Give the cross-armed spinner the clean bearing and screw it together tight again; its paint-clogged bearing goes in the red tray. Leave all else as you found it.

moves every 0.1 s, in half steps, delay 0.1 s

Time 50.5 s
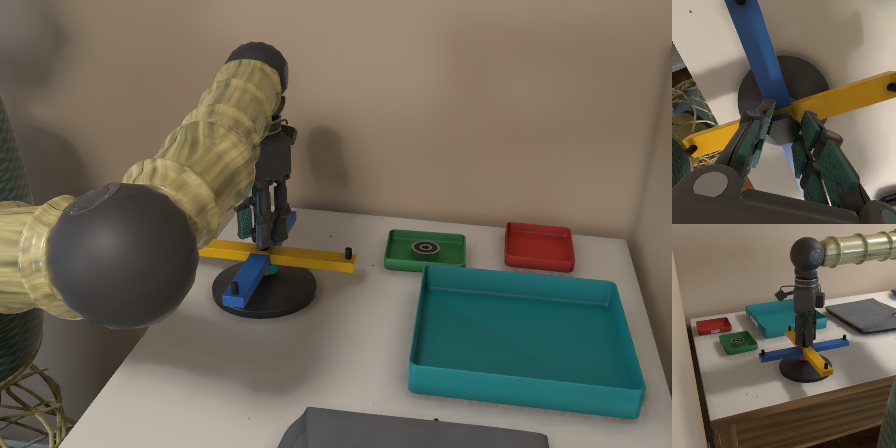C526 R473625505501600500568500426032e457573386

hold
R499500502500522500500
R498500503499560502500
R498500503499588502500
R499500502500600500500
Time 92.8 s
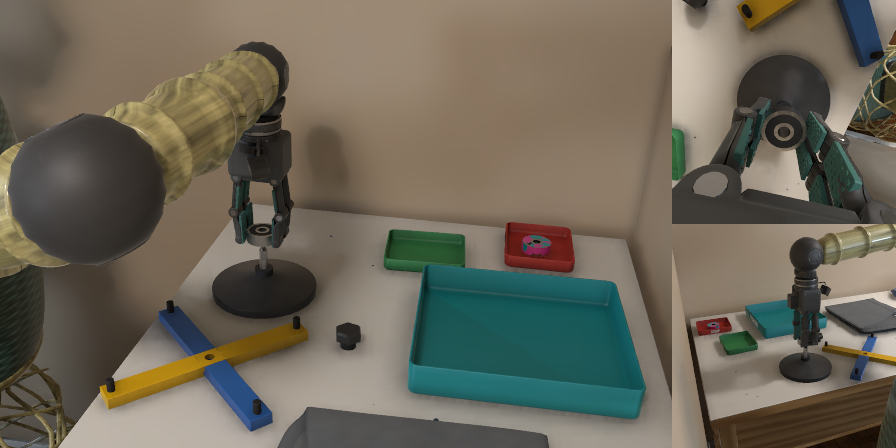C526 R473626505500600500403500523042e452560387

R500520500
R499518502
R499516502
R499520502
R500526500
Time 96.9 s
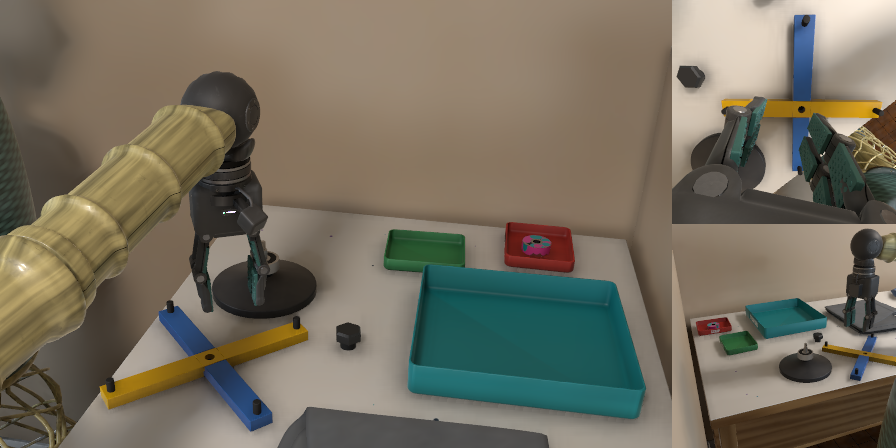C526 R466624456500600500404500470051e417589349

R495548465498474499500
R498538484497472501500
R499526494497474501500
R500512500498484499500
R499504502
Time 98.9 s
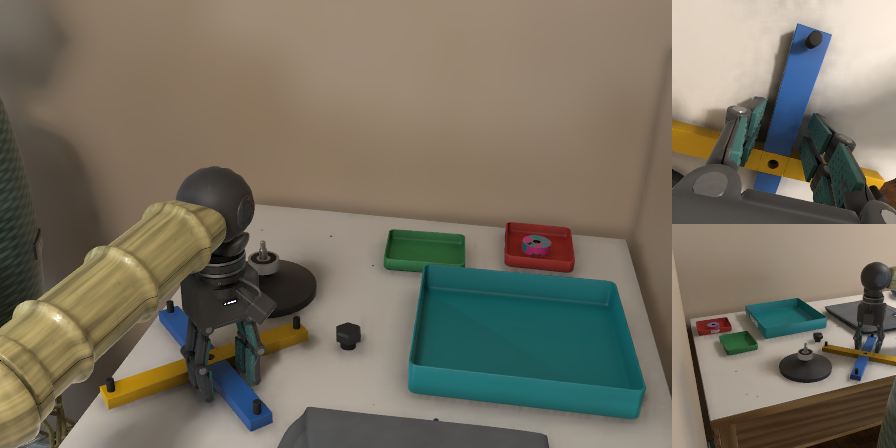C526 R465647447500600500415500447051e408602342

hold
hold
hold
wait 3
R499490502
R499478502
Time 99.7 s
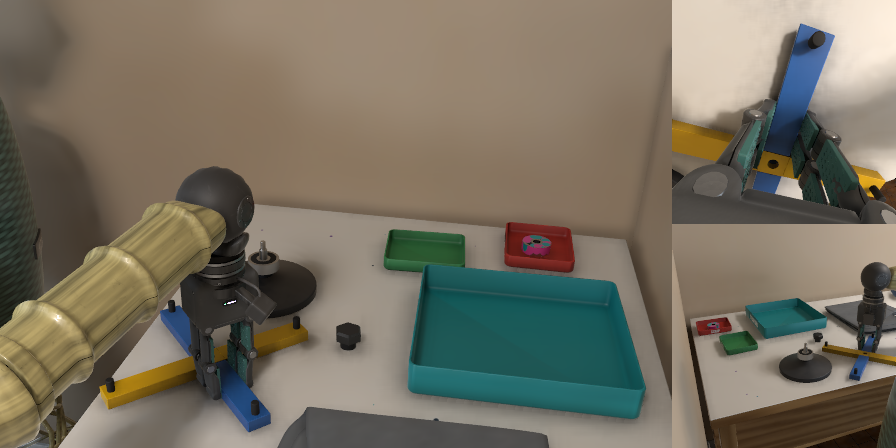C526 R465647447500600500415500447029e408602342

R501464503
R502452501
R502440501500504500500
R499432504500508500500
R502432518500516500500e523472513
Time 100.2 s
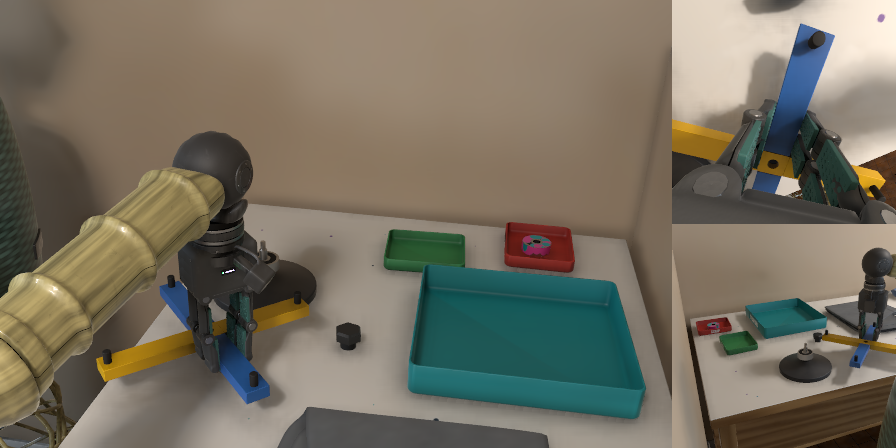C526 R465635447500600500414500449029e409599343

R502440536500524500500
R507454558499528502500
R508464578500528500500
R507478592502528501500
R508488598502528501500
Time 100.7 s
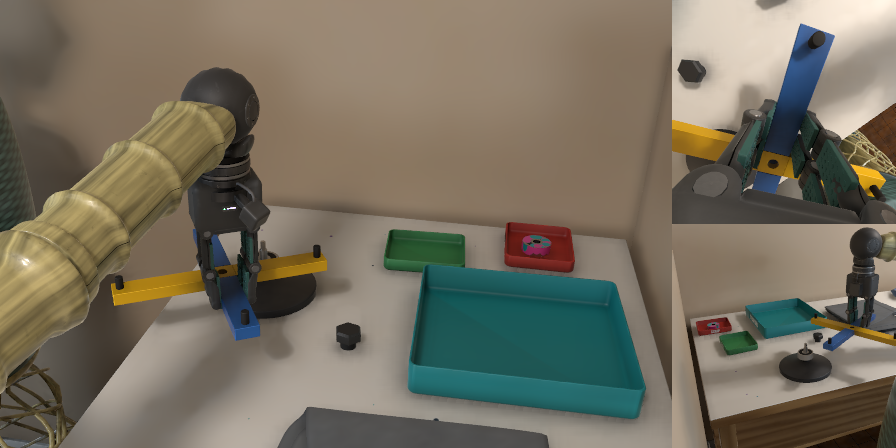C526 R467622461500600499405500470029e420586351

R510496596500528500500e571442566
R509500593501528498500
R507502582503528499500
R506502569503528499500
R506504555503528499500
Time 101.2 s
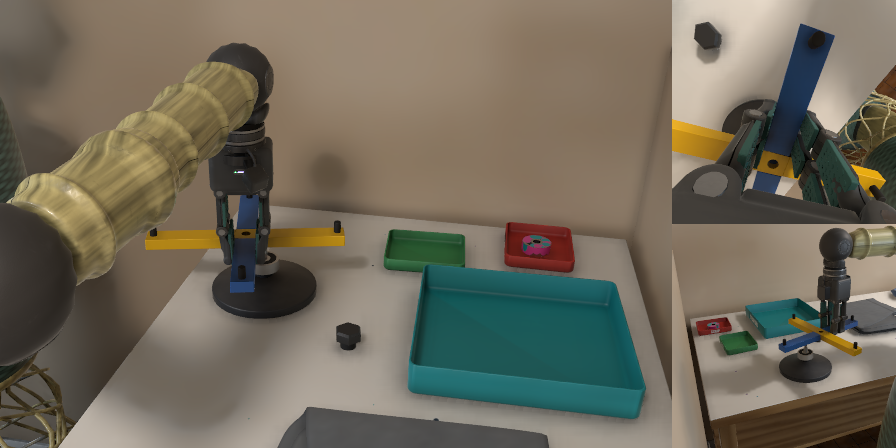C526 R469621485500600499400500497029e438569368

R505506542502530501500
R502508526502530501500
R500508514501526498500
R500504507501516498500
hold
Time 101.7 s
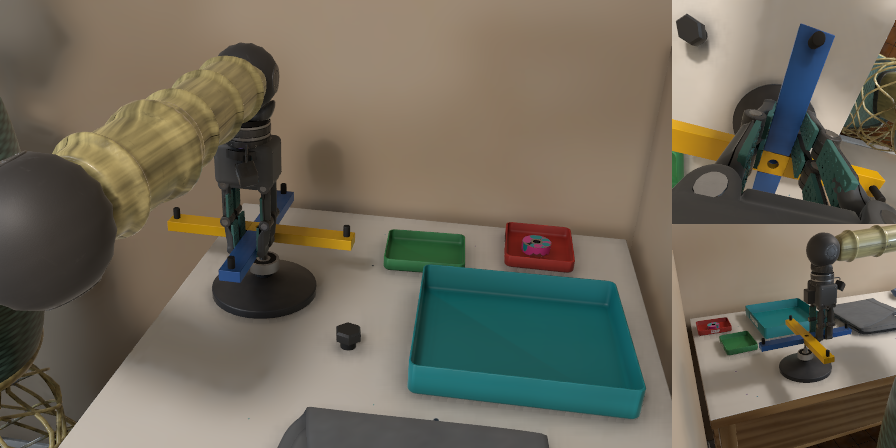C526 R470624494500600499403500523029e444563377

hold
hold
R500504500
R502512501
R502516501
R499518502
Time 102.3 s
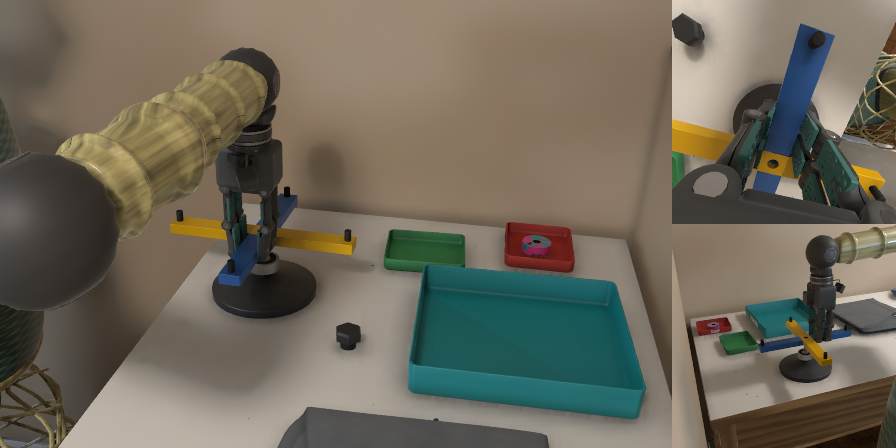C526 R470626494500600499403500524029e444563377

R499520502
R499522502e507516497
R500520500
R500518500
R499514502
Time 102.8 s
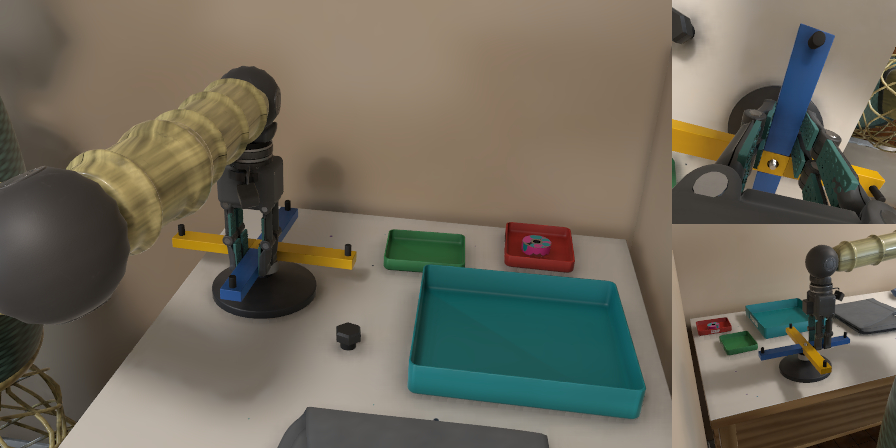C526 R470631494500600499403500524029e446566377

R499510502
hold
hold
hold
R500498500500500500500
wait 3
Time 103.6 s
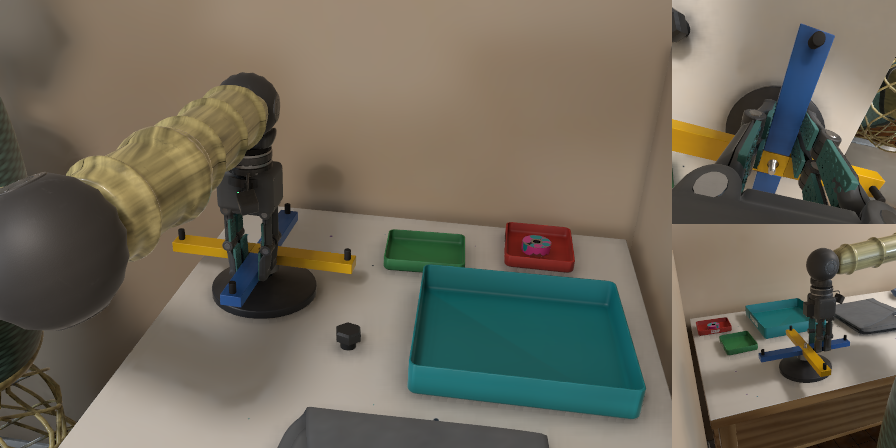C526 R470633494500600500403500524029e446567376

R499500502500500500520
hold
hold
hold
hold
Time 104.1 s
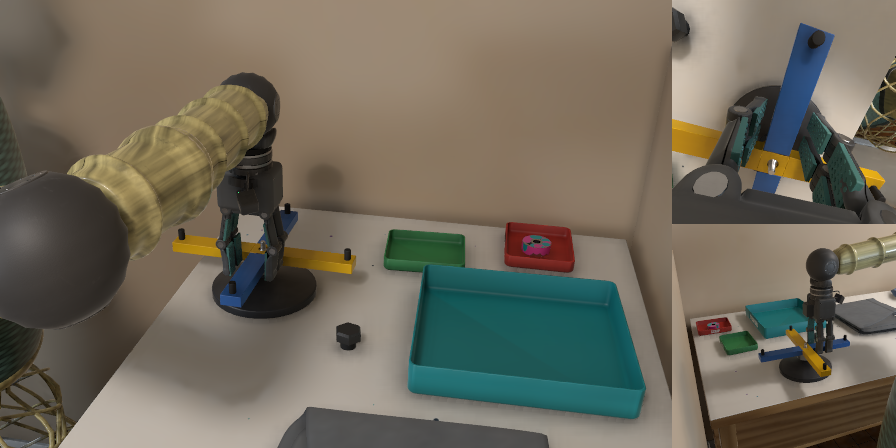C526 R470633494500600500403500524050e446567377

R500490500
R500476500500498500500
R505462496500486500500
R513456492499470502500
R529460479500456500500
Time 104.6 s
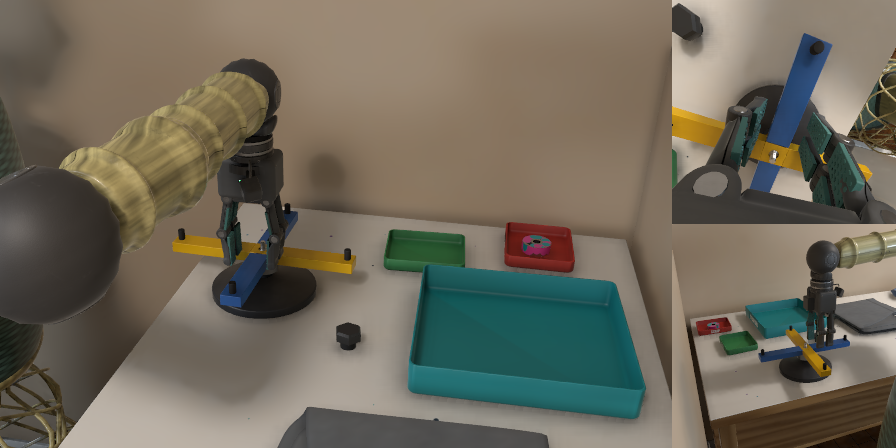C526 R471627493500600500401500516049e445566376

R548470465500448500500
R565482450500444500500
R577490444500444500500
R581500441498444499500
R582508440499444497500e496538481
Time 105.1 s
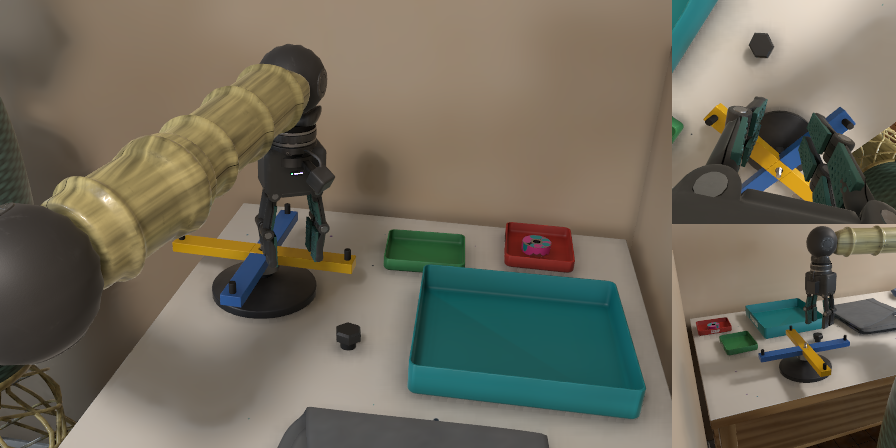C526 R487621481499600500406499467049e442571371

R574524444499444497500
R563538451498446499500
R544546467498444499500
R523548484499444497500
R509540494499458497500
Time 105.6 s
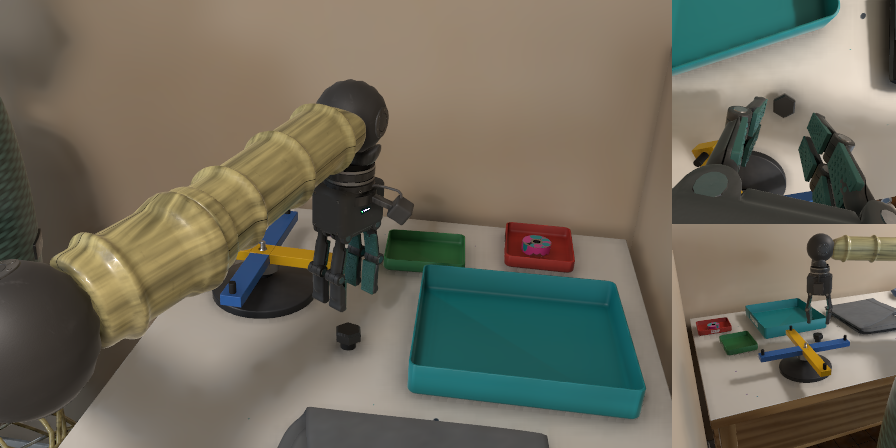C526 R504629469499600500436500423049e442580367

R503528499500474500500
R499514502500488500500
R499504502
hold
hold
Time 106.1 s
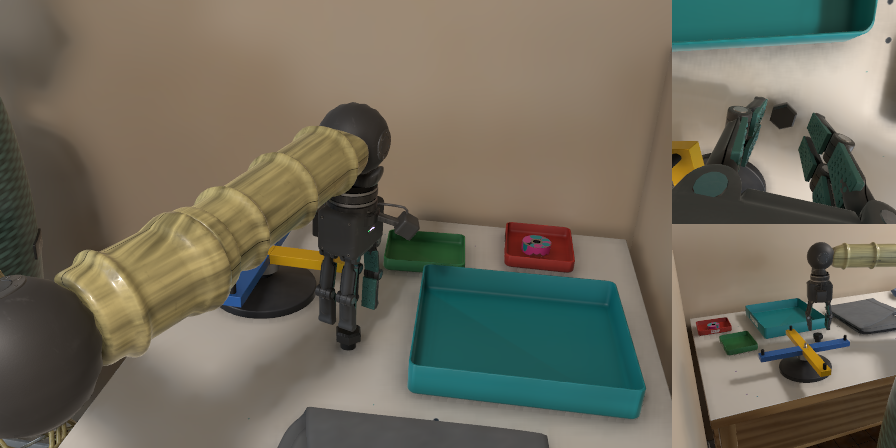C526 R504635468500600500450500414050e442583366

R499510502
R497522501
R497530501
R499532502
R499526502
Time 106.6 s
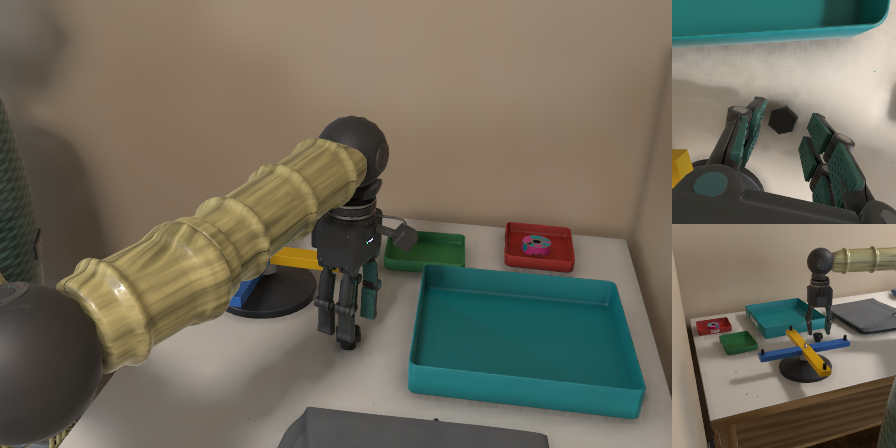C526 R504640468500600500450500414049e442584366

R499520502
R499514502
R500510500
hold
hold
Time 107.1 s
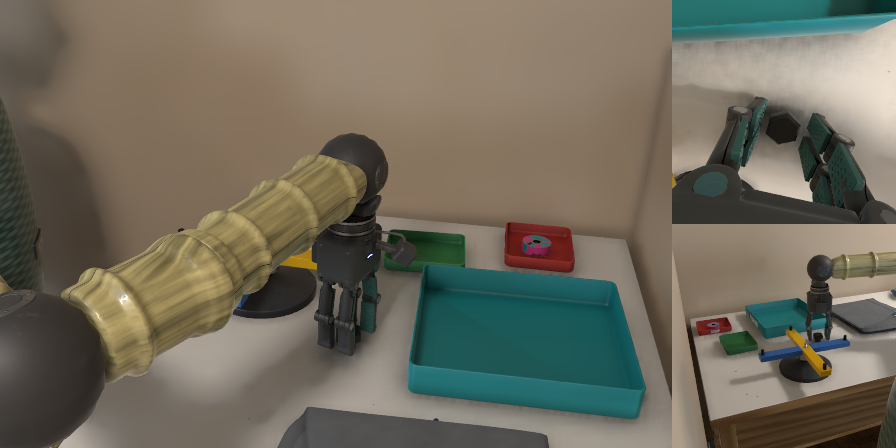C526 R504644468500600500450500414049e442586365

R499498502500498500472
hold
hold
hold
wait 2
R499486502
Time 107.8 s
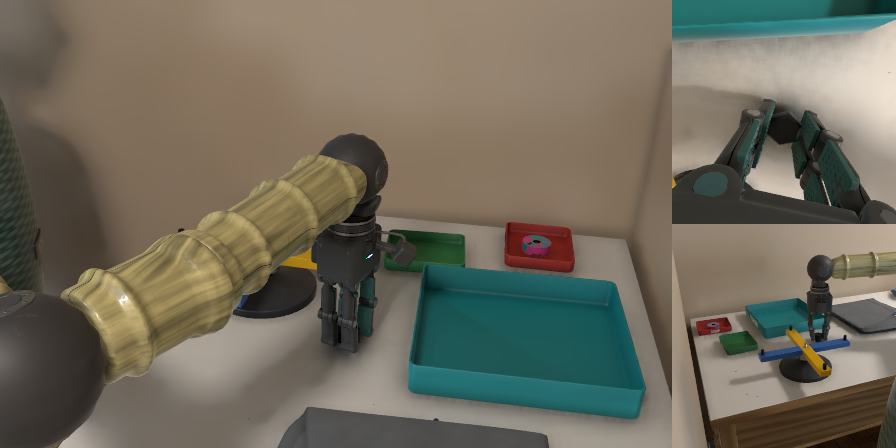C526 R504644468500600500450500413032e442586365

R499468502e498496499
R499448502e499490502
R499434502500496500500e498478506
R493424510500480500500e500474510
R483424522500462500500e505474513
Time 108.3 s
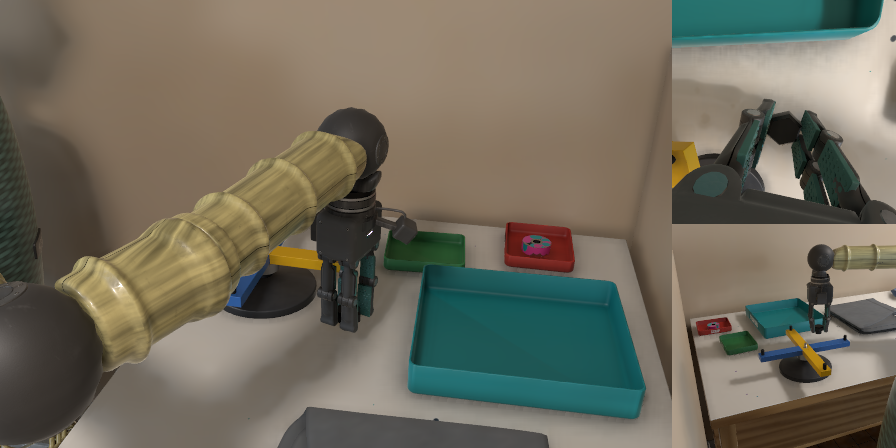C526 R504634468500600500451500413032e442583366

R466434542500454500500e513472521
R451450558500452500500e518472527
R440468570500452500500
R435482577500454500500
R434494579500454500500
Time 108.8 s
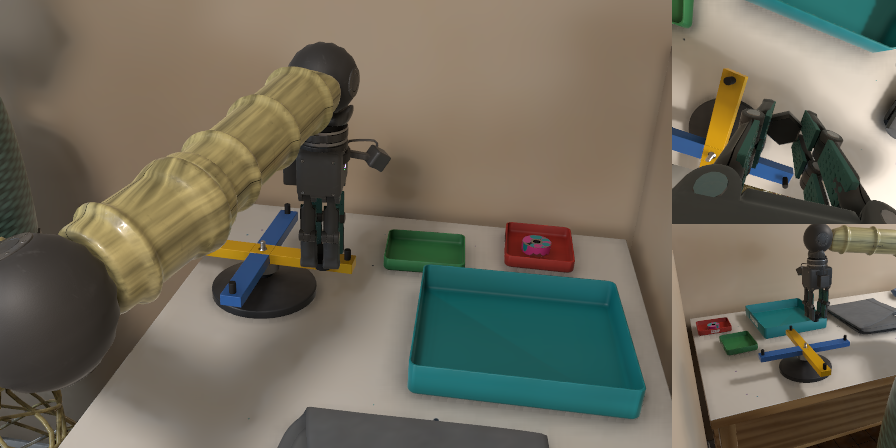C526 R493619480501600500490500400032e445576371

R434500579501454503500
R441504569501454503500
R451508558502454501500
R461510546502454501500e527504528
R471510536502454501500
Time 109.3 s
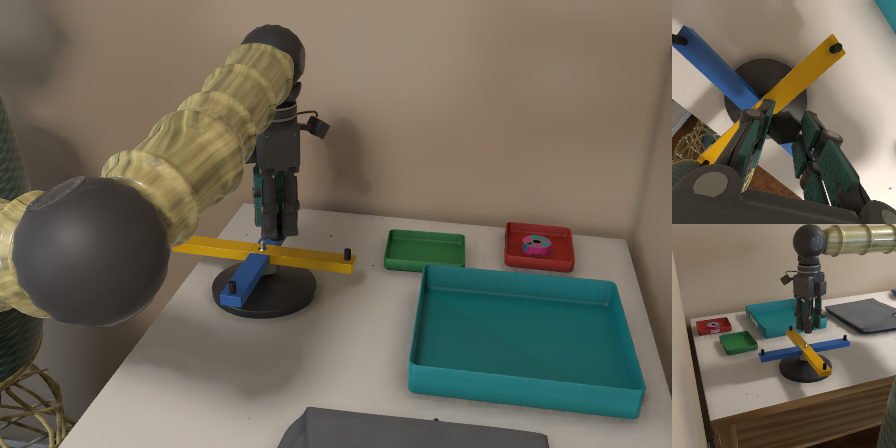C526 R477619499500600499534499406032e453570383

R483512522502454501500
R489510512502456501500
R495508504500472500500
hold
hold
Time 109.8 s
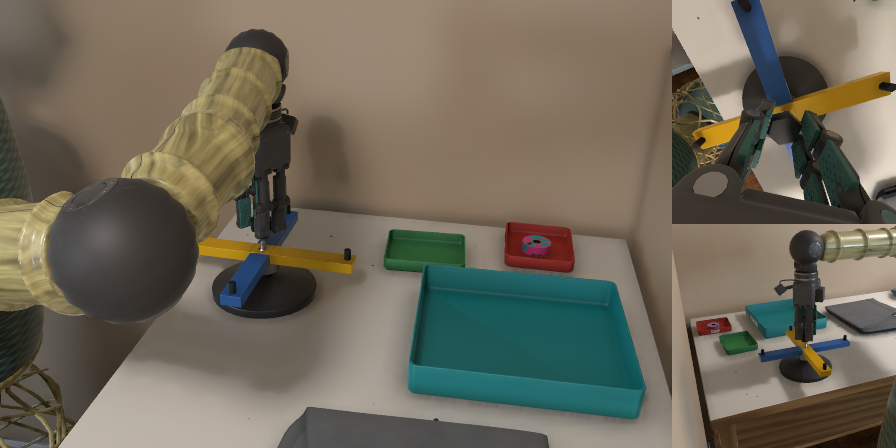C526 R473622505500600500567500426032e457572386

R499498502
hold
R500502500
R498506499
R498510499
R500510500
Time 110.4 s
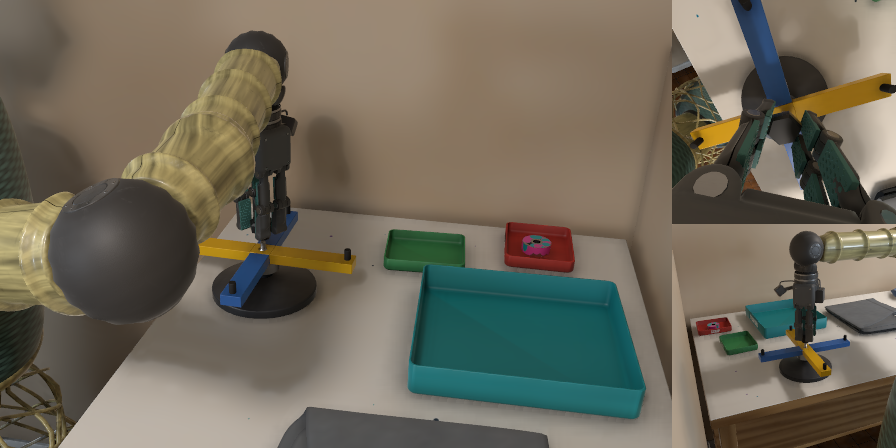C526 R473622505500600500567500426032e457572386

R500510500
R499510502
R499510502
R499506502
R499504502
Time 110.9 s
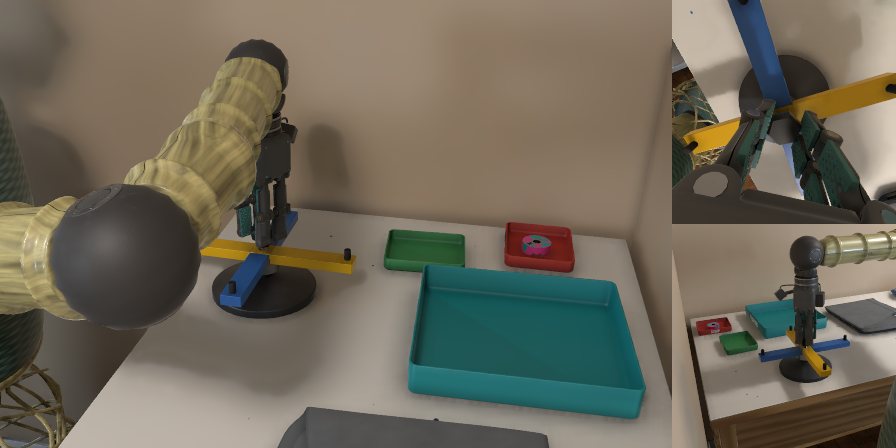C526 R473625505500600500567500426032e458574386

hold
hold
R497502501500544500500
R499502502500590500500
R499502502500606500500e491482499
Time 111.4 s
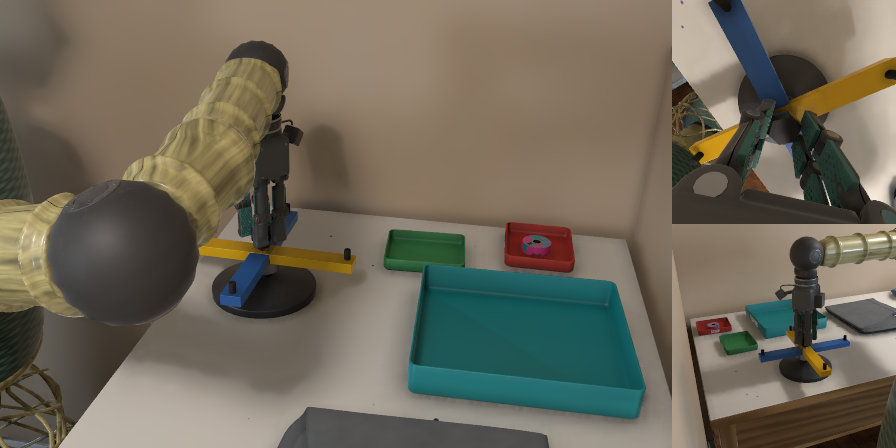C526 R473625505500600500549500413032e457573386

R499502502500608500500
R499502502500606500500
R498502499500608500500
R498502499499606502500
R498502499499608502500e489476502
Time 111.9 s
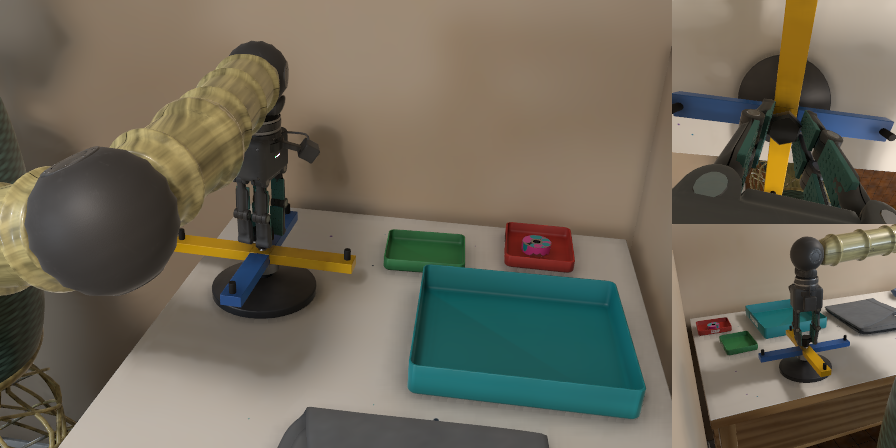C526 R473625505500600500452500412032e454566386

R498502499499608502500
R498502499499608502500
R498502499499608502500
R498502499499608502500e488472507
R498502499499606502500
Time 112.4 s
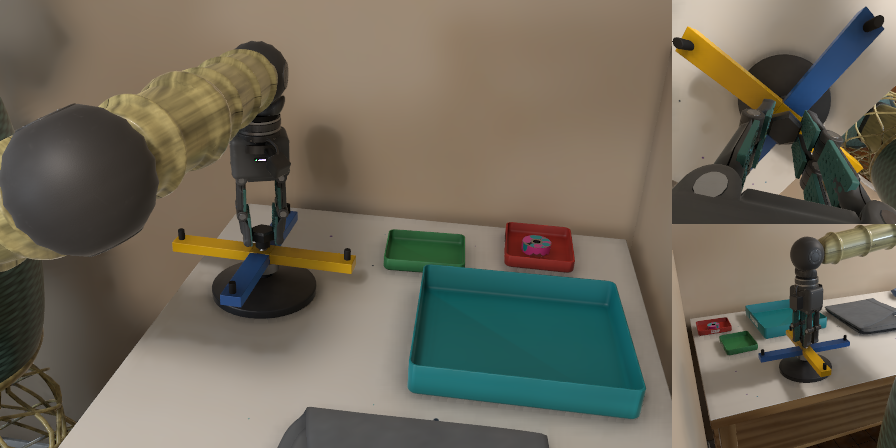C526 R473625505501600500400501494032e450558387

R498502499499606502500
R498502499499608502500
R498502499499608502500e483468508
R498502499501608503500
R498502499501608503500
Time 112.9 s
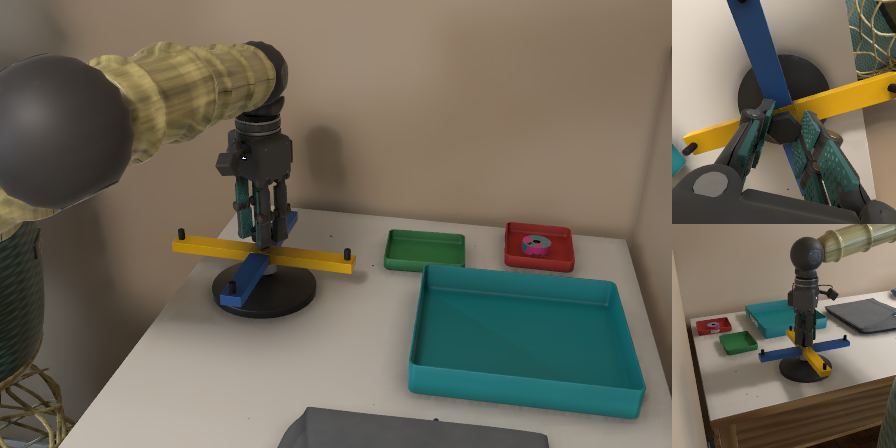C526 R473625505501600500441501581032e446549389

R498502499501606503500
R498502499501606503500
R498500499501608503500e478462514
R498500499501606503500
R498500499501606503500
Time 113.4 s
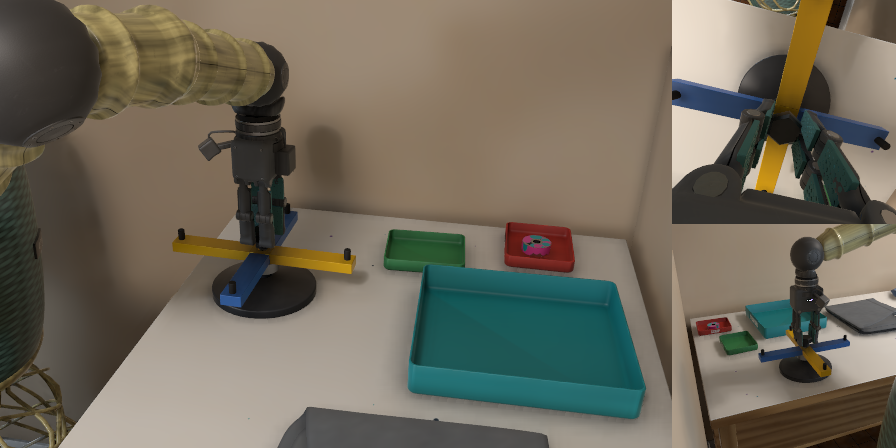C526 R473626505501600500537500593032e440538393

R498500499501608503500
R498500499499608502500e469452527
R498500499499600502500
R500500500500562500500
R500500500500522500500
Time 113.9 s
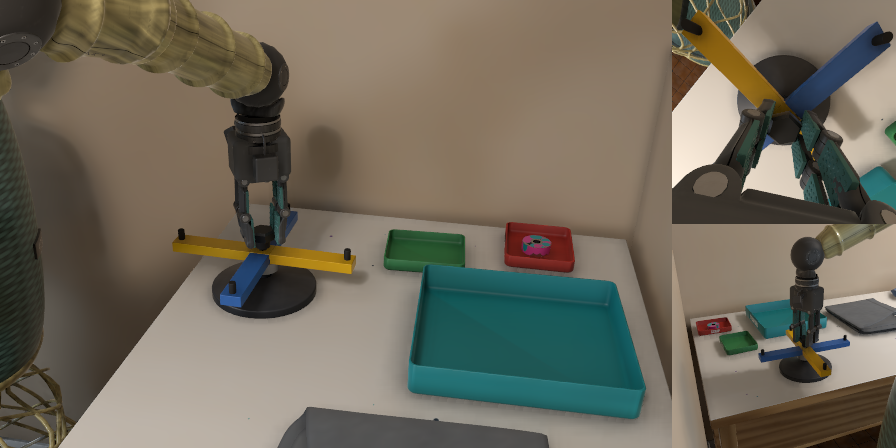C526 R473626505501600500597499525032e432525400

hold
hold
R500500500500500500514
hold
hold
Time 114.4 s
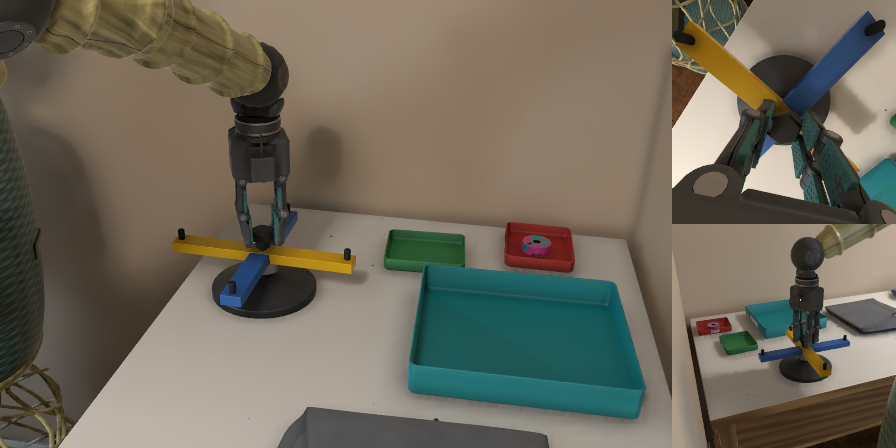C526 R473626505500600500598499521035e431523402

hold
R500500500500492500500
R500500500500456500500
R499500502500416500500
R500500500500396500500e537556467
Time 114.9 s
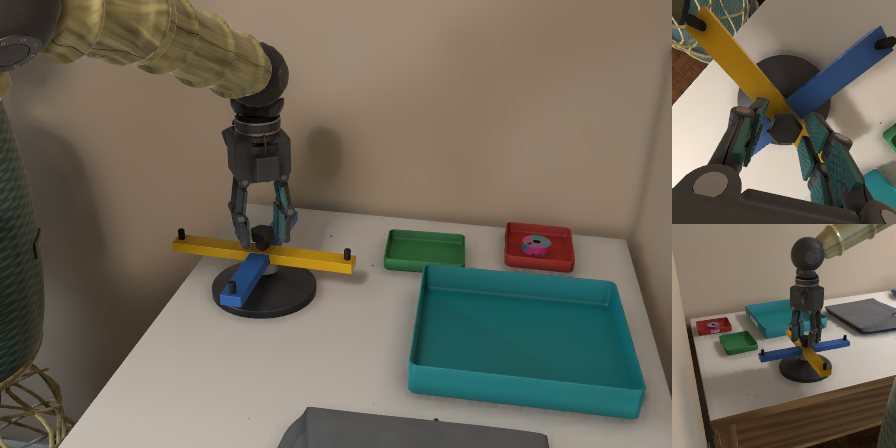C526 R472626505500600500591500542046e432525400

R499500502500394500500
R499500502500394500500
R499500502500394500500
R500500500500394500500
R500502500500394500500e526548484
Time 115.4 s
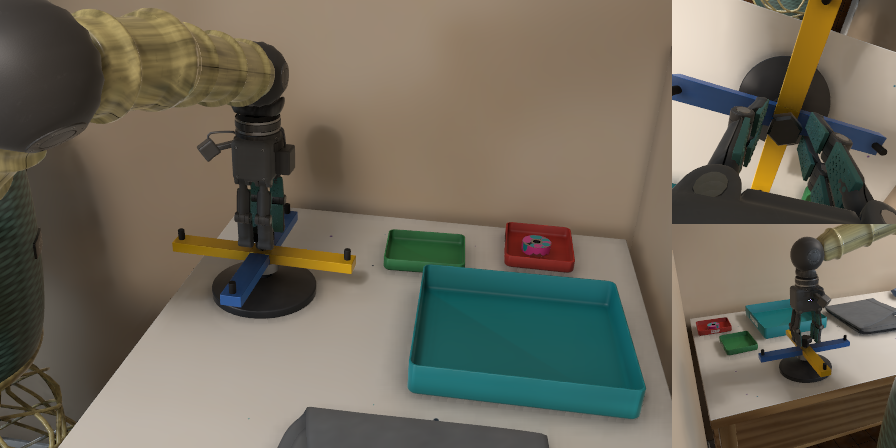C526 R473626505500600500513500599046e441539393

R499502502500394500500
R499500502500394500500
R499498502500394500500
R499500502502394501500
R500502500502394501500
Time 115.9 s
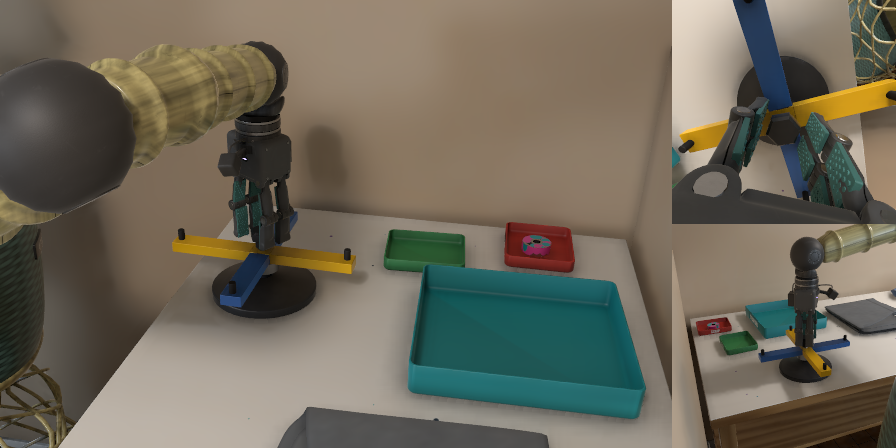C526 R472625505500600500423500564046e446549389

R500502500500394500500e520538492
R499500502500394500500
R499500502500394500500
R500500500500394500500
R499500502500394500500
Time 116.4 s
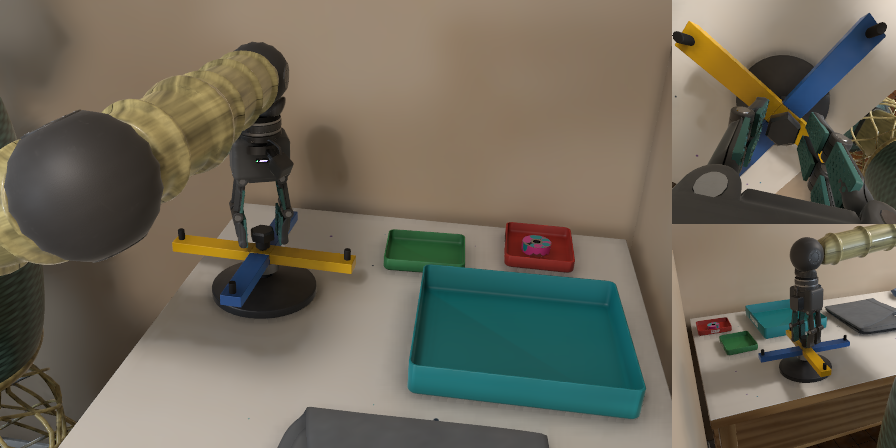C526 R473626505500600500405500469046e451559387

R499500502500394500500e516534494
R499498502502394501500
R500500500502394501500
R500500500501394498500
R499500502501394498500
